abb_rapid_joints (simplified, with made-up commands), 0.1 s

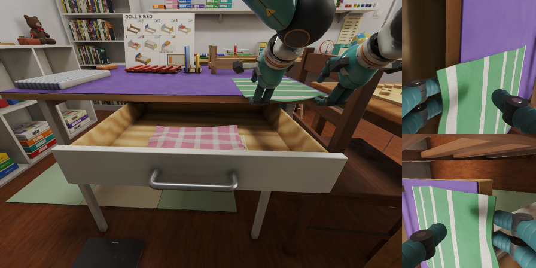R joints 97 80 -87 107 27 -47 -92, 668 -310 804, 79 -4 -62, -62 2 -79, 43, tips 0 -31 145, 12 30 146, -12 29 146. L joints 129 10 -115 68 -126 60 111, 667 -125 803, 79 2 -61, 61 1 79, 44, tips 0 31 145, 12 -30 146, -12 -30 146. Torso joints 368. Base. Head 3 29. Camera 184 5 916, 88 4 -48, 5 -100 0
T_ROB_R: MoveAbsJ [96.6,80.1,-87.5,107.5,26.6,-47.3,-91.5], v10, fine, tool0;
T_ROB_R: g_MoveTo 43.5;
T_ROB_R: Set_thumb [0.0,-30.8,145.3];
T_ROB_R: Set_index [11.5,30.1,146.3];
T_ROB_R: Set_middle [-11.5,29.4,146.5];
T_ROB_L: MoveAbsJ [129.4,9.8,-114.6,67.9,-125.7,60.3,111.0], v10, fine, tool0;
T_ROB_L: g_MoveTo 44.1;
T_ROB_L: Set_thumb [0.0,31.2,145.3];
T_ROB_L: Set_index [11.5,-30.0,146.5];
T_ROB_L: Set_middle [-11.5,-30.0,146.4];
Set_torso [367.8];
Set_base [0.0,0.0,0.0];
Set_head [2.9,28.7];

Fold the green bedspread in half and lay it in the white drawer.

T_ROB_R: MoveAbsJ [96.9,79.5,-87.5,106.3,27.1,-46.8,-92.1], v50, fine, tool0;
T_ROB_R: g_MoveTo 43.9;
T_ROB_R: Set_thumb [0.0,-31.5,145.4];
T_ROB_R: Set_index [11.5,30.3,146.4];
T_ROB_R: Set_middle [-11.5,29.7,146.5];
T_ROB_L: MoveAbsJ [129.1,9.6,-114.5,66.6,-125.5,59.7,110.0], v60, fine, tool0;
T_ROB_L: g_MoveTo 44.5;
T_ROB_L: Set_thumb [0.0,31.5,145.7];
T_ROB_L: Set_index [11.5,-30.0,146.9];
T_ROB_L: Set_middle [-11.5,-30.1,146.8];
Set_base [0.0,-0.1,0.0];
Set_head [2.9,28.5];
